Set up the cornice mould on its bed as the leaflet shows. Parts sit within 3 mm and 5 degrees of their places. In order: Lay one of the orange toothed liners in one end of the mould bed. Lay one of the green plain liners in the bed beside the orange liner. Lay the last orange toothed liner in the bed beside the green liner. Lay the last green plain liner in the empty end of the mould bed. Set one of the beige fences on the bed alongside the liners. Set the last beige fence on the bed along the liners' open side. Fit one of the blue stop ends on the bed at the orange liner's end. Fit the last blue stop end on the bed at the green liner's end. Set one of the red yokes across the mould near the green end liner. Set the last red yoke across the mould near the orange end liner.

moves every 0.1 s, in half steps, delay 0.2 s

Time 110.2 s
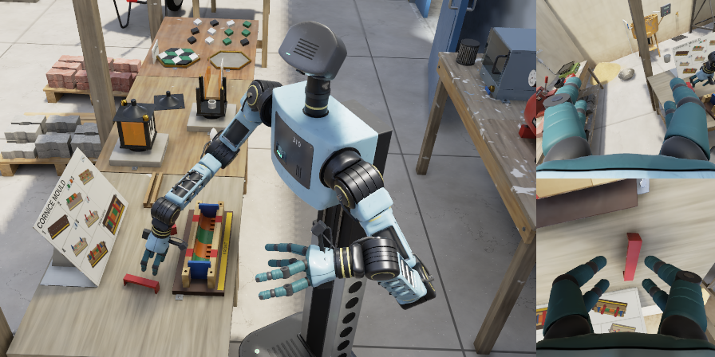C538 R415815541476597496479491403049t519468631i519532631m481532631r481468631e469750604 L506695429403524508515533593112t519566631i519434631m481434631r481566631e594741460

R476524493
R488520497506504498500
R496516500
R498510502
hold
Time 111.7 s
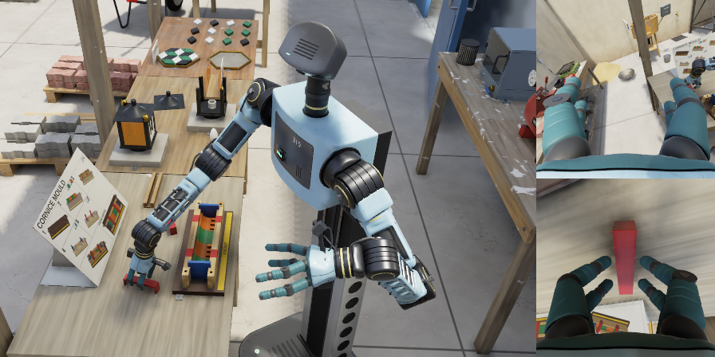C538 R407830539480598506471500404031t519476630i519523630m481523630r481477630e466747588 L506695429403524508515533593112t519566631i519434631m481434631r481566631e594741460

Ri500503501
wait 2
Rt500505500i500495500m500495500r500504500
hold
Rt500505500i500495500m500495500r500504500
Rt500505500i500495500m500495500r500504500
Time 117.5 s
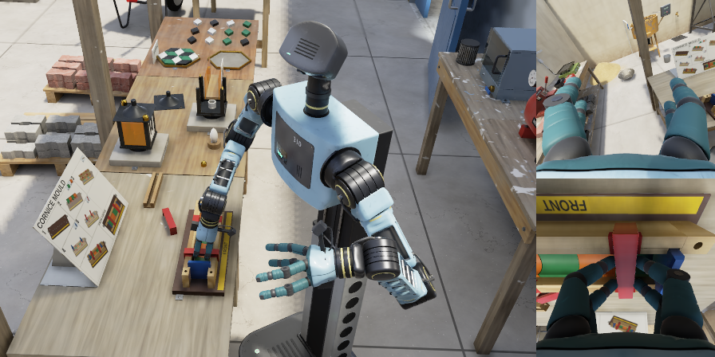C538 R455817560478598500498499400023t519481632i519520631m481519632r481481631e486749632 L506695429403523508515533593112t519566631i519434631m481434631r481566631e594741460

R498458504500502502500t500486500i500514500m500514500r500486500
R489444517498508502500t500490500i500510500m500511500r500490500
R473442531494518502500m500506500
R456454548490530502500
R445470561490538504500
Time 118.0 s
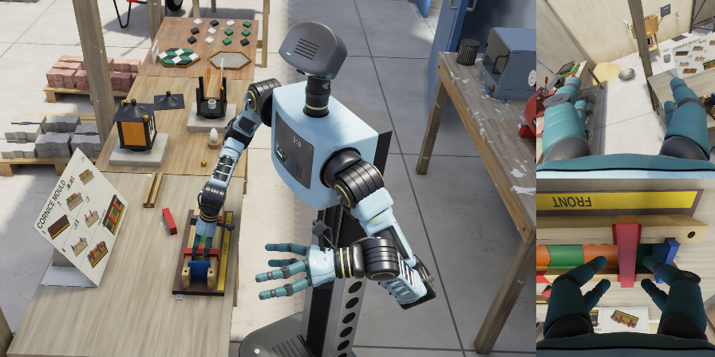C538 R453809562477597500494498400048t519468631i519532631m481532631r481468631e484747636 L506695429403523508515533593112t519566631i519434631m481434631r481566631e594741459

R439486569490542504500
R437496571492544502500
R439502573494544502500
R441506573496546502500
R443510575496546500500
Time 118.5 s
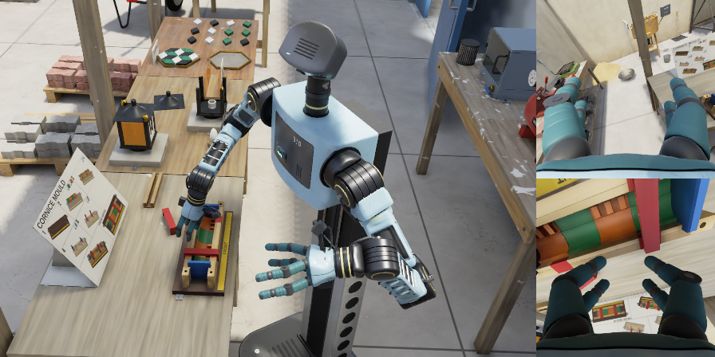C538 R440806576476597500464491407049t519467631i519532631m481533631r481468631e484740644 L506695430403523508515533593112t519566631i519434631m481434631r481566631e594741460

R445514577498546500500
R449518576498546498500
R453522578500544498500
R459526578502544496500
R463530578504544496500
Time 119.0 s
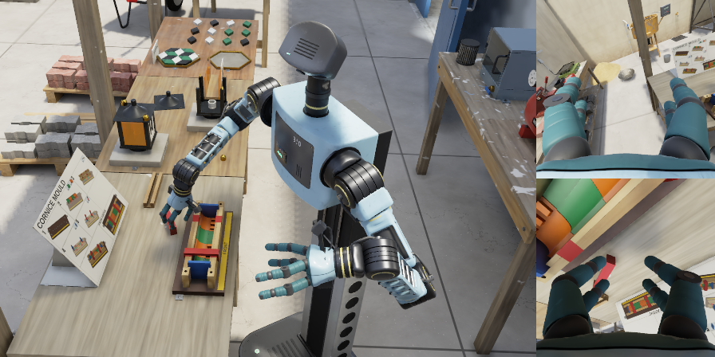C538 R429809592478597506434490425049t519467631i519532631m481533631r481468631e485737648 L506695430403524508515533593112t519566631i519434631m481434631r481566631e594741459

R469534575504546494500
R473536571506544492500
R477534563506540492500
R480532555508532492500
R488530541506524494500
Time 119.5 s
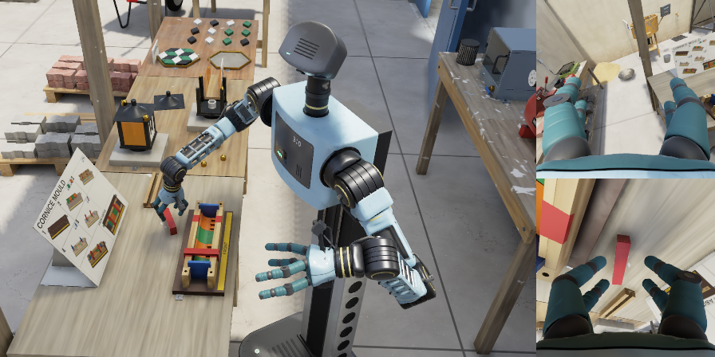C538 R422817608487598515413496451049t519467631i519532631m481533631r481468631e485739646 L506695430403524508515533593112t519566631i519434631m481434631r481566631e594740459

R493526528506516496500
R497520516504510498500
R498512508
hold
hold
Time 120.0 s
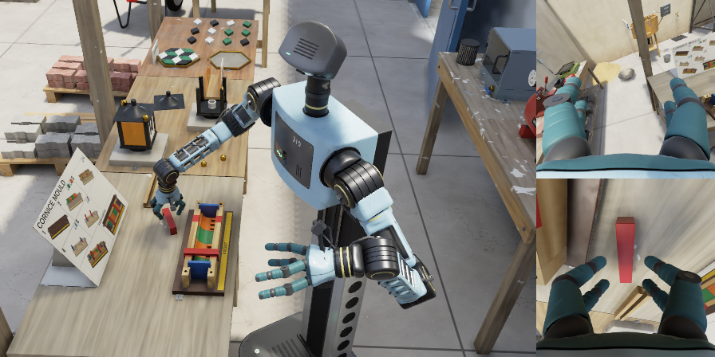C538 R420822614493598520407501462049t519467631i519532631m481533631r481468631e484741643 L505695430403524508515533593112t519566631i519434631m481434631r481566631e594740459

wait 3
R502500500
hold
hold
R502510500t500505500i500495500m500495500r500505500
R502522500498500502500
R502532500t500505500i500495500m500495500
R502534500t500502500i500498500m500498500r500502500
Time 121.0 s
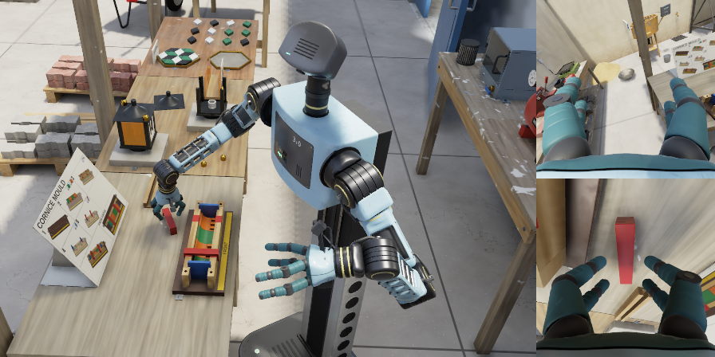C538 R420823614493598520407501462045t519470631i519531631m481531631r481469631e484742642 L505695430403524508515533593112t519566631i519434631m481434631r481566631e594740459

R502530500t500506498i500491498m500491498r500509498
R502522500t500503499i500496499m500496499r500504499
R502514502t500508498i500488497m500488497r500511497
R500508500t500498501i500502501m500502501r500498501
Ri500504501
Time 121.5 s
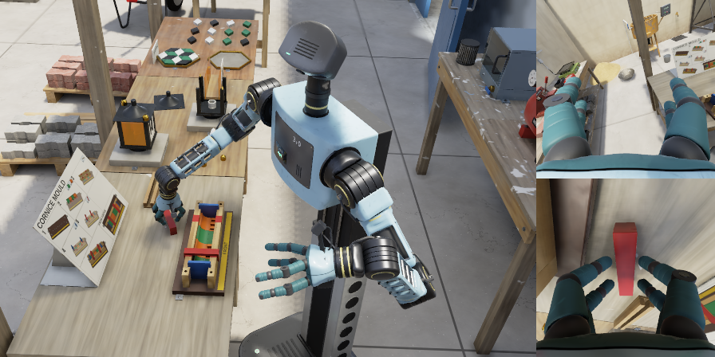C538 R420830614492598519407500462031t519476630i519523630m481523630r481477630e484744639 L505695430403524508515533593112t519566631i519434631m481434631r481566631e594740459

hold
Rr500497501
R502498502
hold
Rt500505500i500496500m500495500r500505500
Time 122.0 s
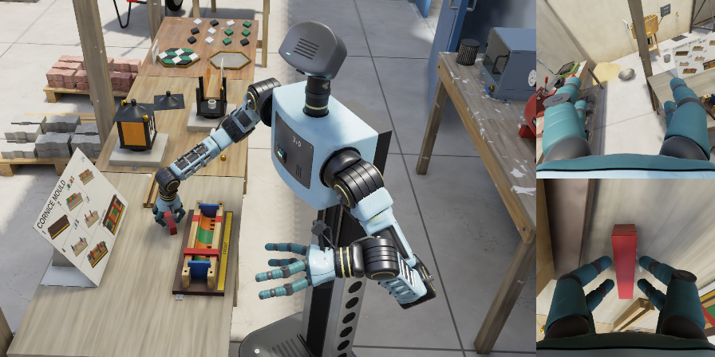C538 R420830614492598519407500462036t519474631i519526631m481525631r481475631e484744639 L505695430403524508515533593112t519566631i519434631m481434631r481566631e594740459

hold
Rt500505500i500496500m500495500
Rt500505500i500496500m500495500r500505500
Rt500505500i500496500m500495500r500505500
Rt500505500i500496500m500495500
Rt500499500i500496500m500500499r500499500
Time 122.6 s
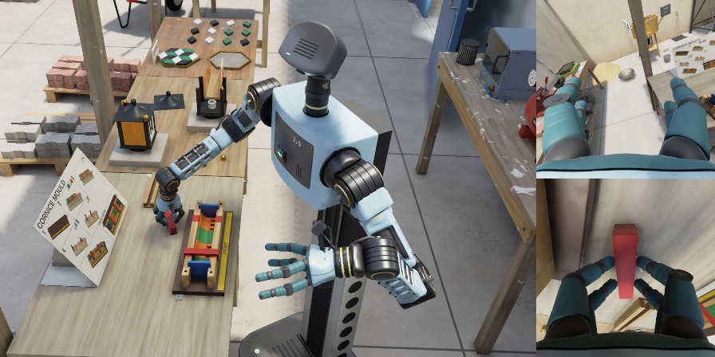C538 R420830614492598519407500462023t519481631i519520631m481520631r481481631e484744639 L505695430403524508515533593112t519566631i519434631m481434631r481566631e594740459

Rt500503499i500495499m500493498r500506498
Rt500509497i500487496m500485495r500514495
Rt500515494i500481492m500478491r500522491
R502498500i500480491m500478491r500522491
R502486500
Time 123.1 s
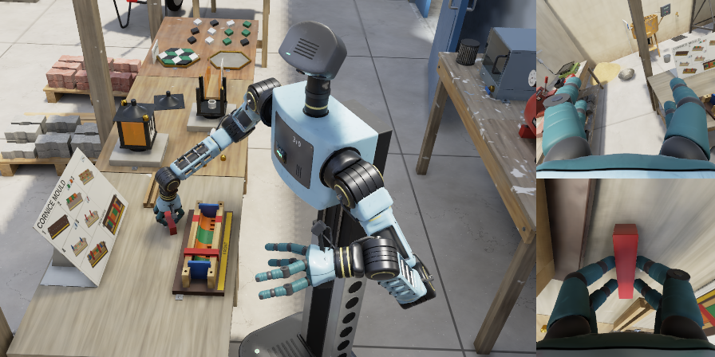C538 R420830614492598519407500462020t519482631i519518631m481518631r481482631e484744639 L505695430403524508515533593112t519566631i519434631m481434631r481566631e594741459

R502468500
R504444500498494502500
R510428498496484506500
R516422493496472510500
R522426489497464512500
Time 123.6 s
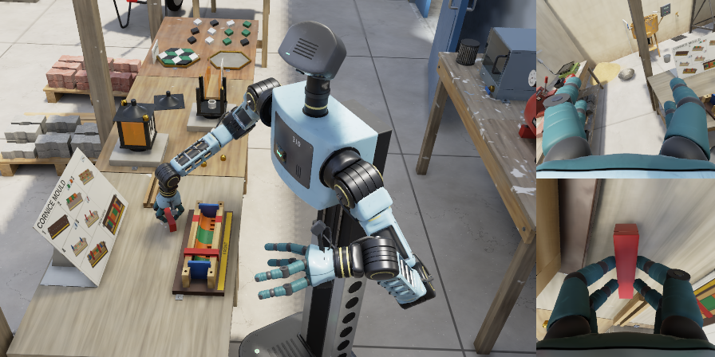C538 R420823614490598518409498459019t519483631i519518631m481518631r481483631e485741644 L505695430403524508515533593112t519566631i519434631m481434631r481566631e594741460

R527432485496458510500
R531436483498456508500
R537440482500456506500
R541448480502454504500
R547458480502454502500
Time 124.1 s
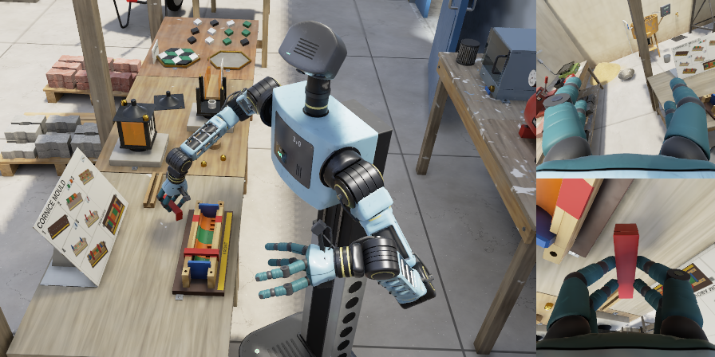C538 R426808611478597511426491434019t519483630i519518631m481518631r481483631e488728656 L505695430403524508515533593112t519566631i519434631m481434631r481566631e594741460

R553466480504454500500
R559476481506456498500e495448522
R561484481506456498500
R563492483506456496500
R565498483506456496500
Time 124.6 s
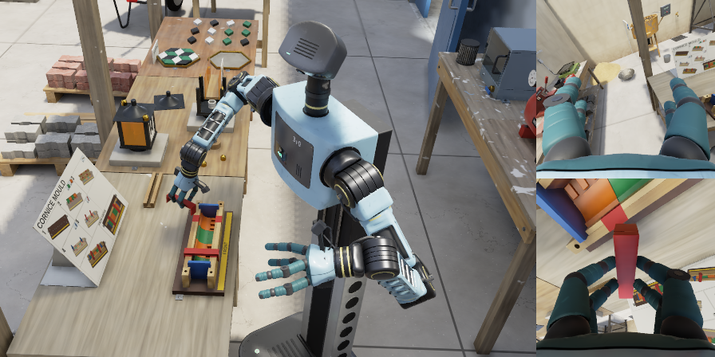C538 R437801606474596506453493412019t519483630i519518631m481518631r481483631e488716662 L505695430403523508515533593112t519566631i519434631m481434631r481566631e594740460

R567504485508456494500
R568510489506456494500
R564514491506460492500
R556520493504466494500
R542522496502474496500
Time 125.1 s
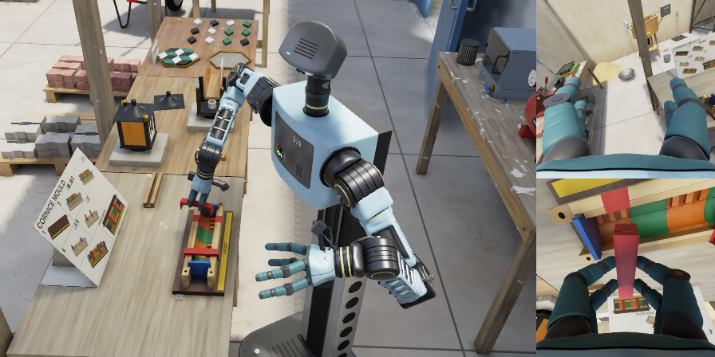C538 R451803603477597502484498401019t519483630i519518631m481518631r481483631e487711663 L506695430403524508515533593112t519566631i519434631m481434631r481566631e594740460

R528522497502484496500
R514516499500492498500
R506510500
hold
hold
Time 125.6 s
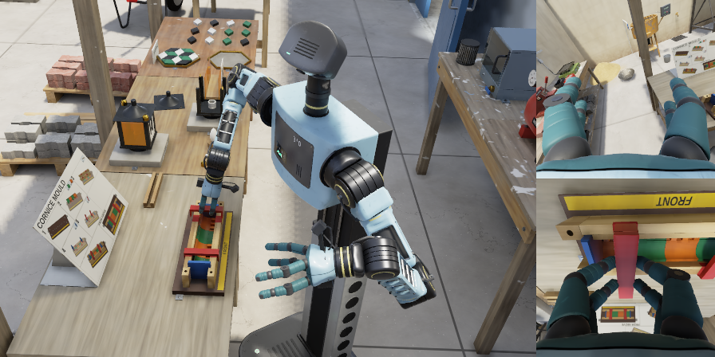C538 R457807602479598501496500400019t519483630i519518631m481518631r481483631e487712663 L506695430403524508515533593112t519566631i519434631m481434631r481566631e594740460

hold
R502510500500498500500
R502522498500496502500
R502528498
R502524498
R502522500
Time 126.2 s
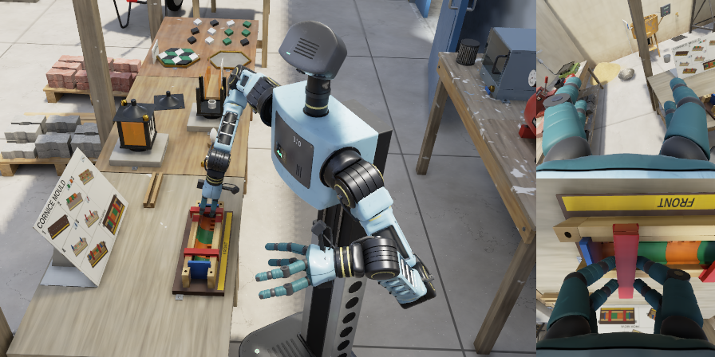C538 R457810602478598500498500400019t519483630i519518631m481518631r481483631e489715663 L506695430403524508515533593112t519566631i519434631m481434631r481566631e594740460

R502522502
R500522500
R502520500
R502518500
R502514500
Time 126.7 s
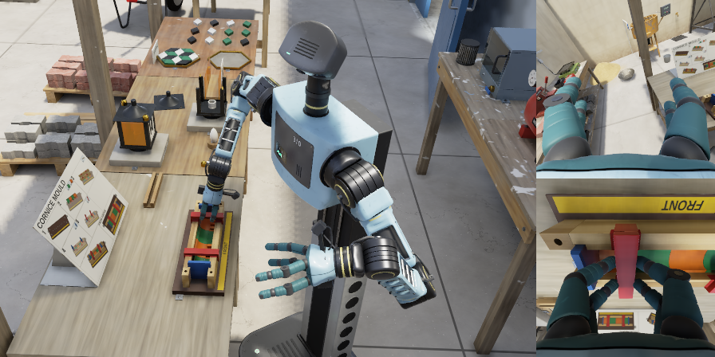C538 R457815602478598500498500400019t519483630i519518631m481518631r481483631e492720661 L506695430403524508515533593112t519566631i519434631m481434631r481566631e594740460

R500508500
hold
hold
hold
R500506502t500509497i500485494m500483494r500516494
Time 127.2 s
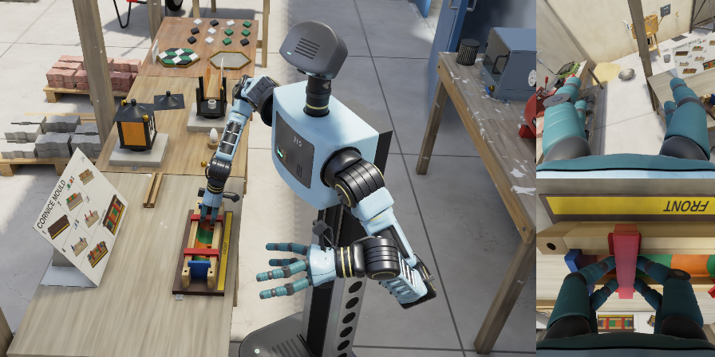C538 R457817602478598500498500400019t519483630i519518630m481518631r481483631e493721661 L506695429403523508515533593112t519566631i519434631m481434631r481566631e594740460

Rt500503499i500495498m500494498r500506498
Rt500499500i500501500m500501500r500499500
R502502504t500497500i500503500m500503500r500497500
R500484504t500495500i500505500m500505500r500495500
R500460500t500482500i500517500m500517499r500482499
R496434490500500504500t500484500r500484500
R487420481502500508500t500489500i500511500m500511500r500488500
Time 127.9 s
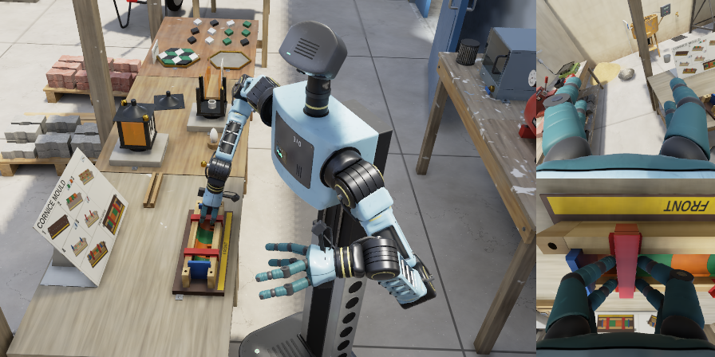C538 R457815602478598500498500400033t519476631i519525631m481525631r481476631e491719661 L506695430403524508515533593112t519566631i519434631m481434631r481566631e594740460

R465414474505500514500
R443418475505500516500
R431436487505500514500
R436454505
R455472518e490474504
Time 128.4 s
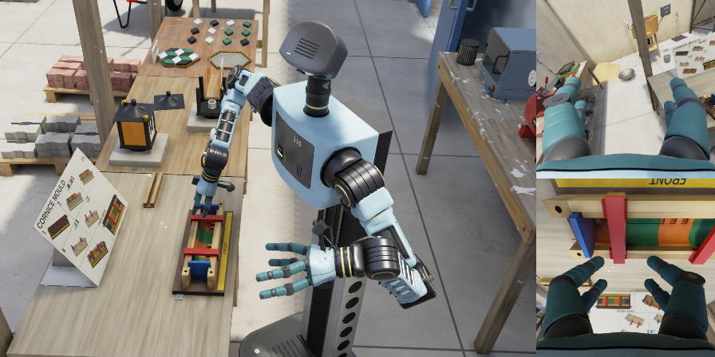C538 R448798598470595502498502400055t519465631i519536631m481536631r481464631e484712662 L506695429403523508515533593112t519566631i519434631m481434631r481566631e594740460

R475484523498500502500e511476512
R491494524e531494513
R499502522498500502500e537506510
R501506516e534516506
R500506508e524516503
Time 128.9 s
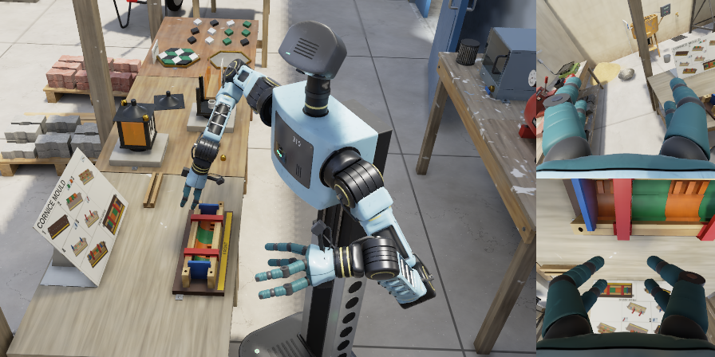C538 R442795602468595502498501400055t519465631i519536631m481536631r481464631e486709664 L506695430403524508515533593112t519566631i519434631m481434631r481566631e594740460

hold
hold
hold
hold
hold
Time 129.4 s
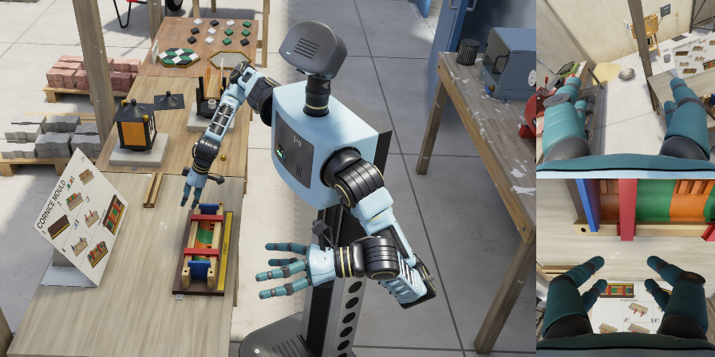C538 R442795603468595502498501400055t519465631i519536631m481536631r481464631e489711664 L506695430403524508515533593112t519566631i519434631m481434631r481566631e594740460

hold
hold
hold
hold
hold
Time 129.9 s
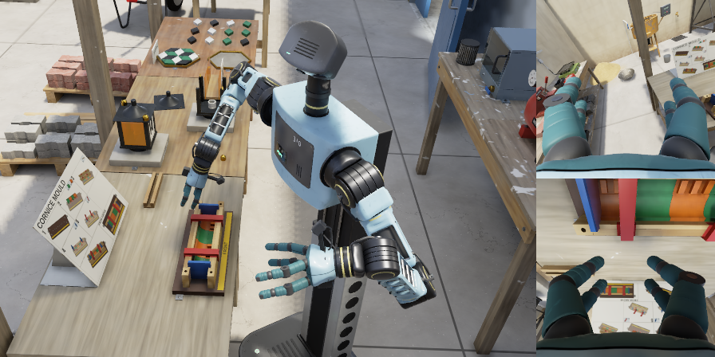C538 R442795603468595502498501400055t519465631i519536631m481536631r481464631e489711664 L506695430403524508515533593112t519566631i519434631m481434631r481566631e594740460

hold
hold
hold
hold
hold
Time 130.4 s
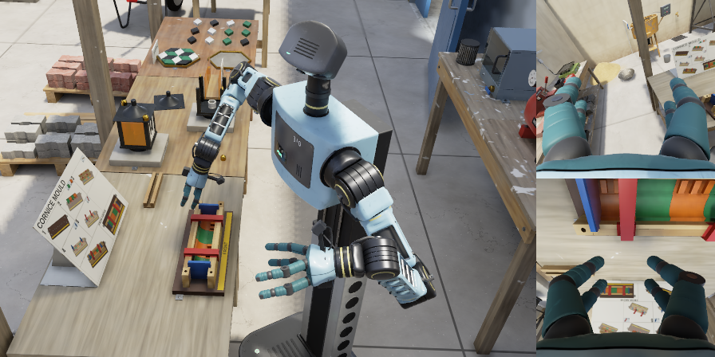C538 R442795603468595502498501400055t519465631i519536631m481536631r481464631e489711664 L506695430403524508515533593112t519566631i519434631m481434631r481566631e594740460

done
